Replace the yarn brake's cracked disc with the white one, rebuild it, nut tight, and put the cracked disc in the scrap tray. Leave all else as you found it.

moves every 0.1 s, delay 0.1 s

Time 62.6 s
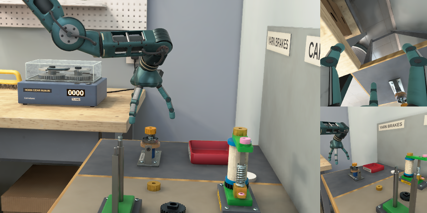C512 R492572575500600500555500417148t500416653i573542653m427542653e439509541

hold
R500496496500504500500t500506500i495497500m505497500
R501491491500510500500t500512500i490494500m510494500
R502489485500515500500i490494500m510494500
R502489481500518500500t500509500i491495500m509495500
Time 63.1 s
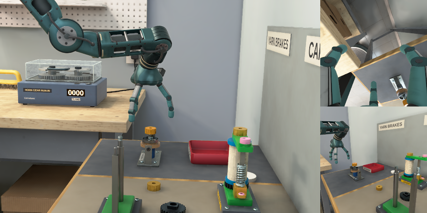C512 R492569572500600500545500411131t500426653i564537653m436537653e436511538

R502490479500520500500t500506500i491495500m509495500
R501491479500520500500t500505500i491495500m509495500
R502492480500520500500t500505500i491495500m509495500
R502493481500520500500t500507500i491495500m509495500
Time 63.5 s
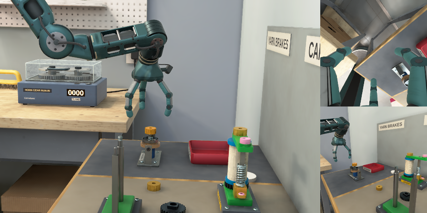C512 R493565563500600500518500402111t500433653i554531653m446531653e432515534

R502494481500520500500t500508500i490495500m510495500
R502494481500520500500t500508500i490494500m510494500
R501494482499520500500t500508500i490494500m510494500
R502494482499520500500t500508500i490494500m510494500
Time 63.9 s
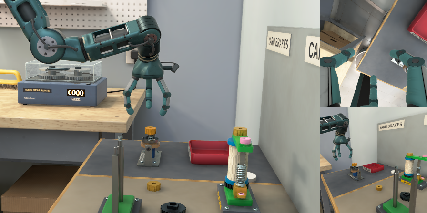C512 R494563555500600500489500401088t500443653i543525653m457525653e427518530

R501494483500519500500t500508500i490494500m510494500
R502494482500520500500t500508500i489494500m511494500
R502495482500520500500t500511500i489494500m511494500
R502495482499520500500t500512500i495497500m505497500
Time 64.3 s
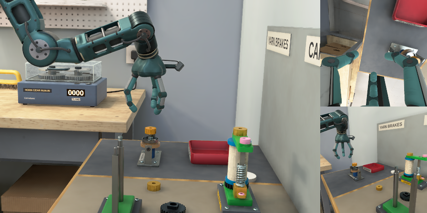C512 R495560548500600500462500408063t500453653i531518653m469518653e424519528

R502495482499519500500t500512500i495497500m505497500
R502495482500519500500t500513500
R502495482500520500500t500505499i492495498m508495498
R502496482500520500500t500515494i479488490m521488490
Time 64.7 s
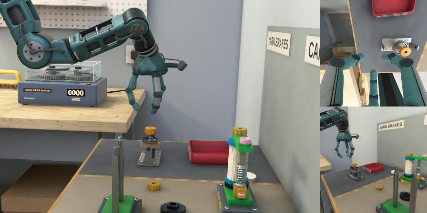C512 R495558541500600500437500422045t500468653i526515653m474515653e421520526

R501496482499520500500t500502499i498499499m502499499
R501496481499520500500t500511497i491495496m509495496
R502496481500520500500t500496503i511506505m489506505
R503496481500520499500
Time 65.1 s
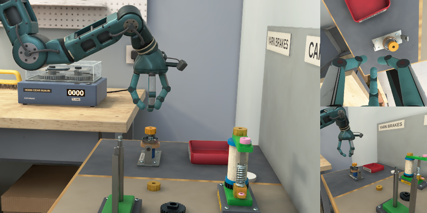C512 R496556533500600500418500443025t500476650i516509649m484509649e420521525

R502497480499520500500
R502497479499519500500t500498501
R502498478500519500500
R502500477500520500500
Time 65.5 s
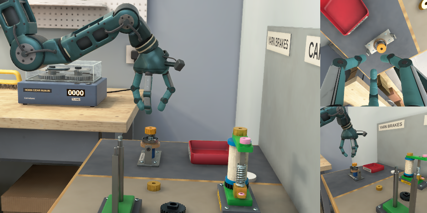C512 R497555524500600500405500468041t500470653i525514653m475514653e419521523

R502503479500519500500
R502507483499516500500
R501507490499511500500
R500504495
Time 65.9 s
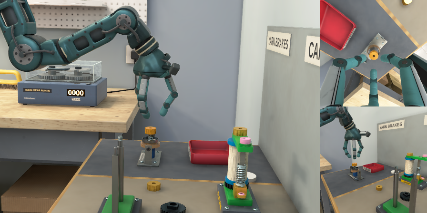C512 R498557517500600500400500491041t500471653i525514653m475514653e418522522

hold
hold
R500501501
R500506501
R500513502
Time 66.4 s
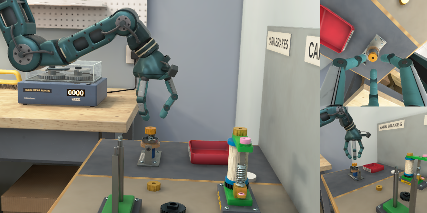C512 R498558517500600500400500491041t500471653i525514653m475514653e418522522

R499519503
R499520503t500501500i499500500m501500500
R499517502t500505499i494497498m506497498
R500512501t500502500i499499500m501499500
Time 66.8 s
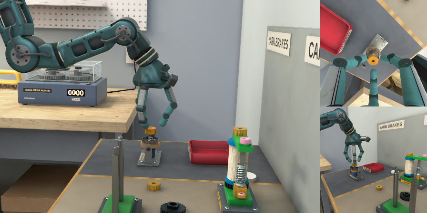C512 R498565518500600500400500491041t500471653i524514653m476514653e416523523

R500507501
hold
R500500500
hold
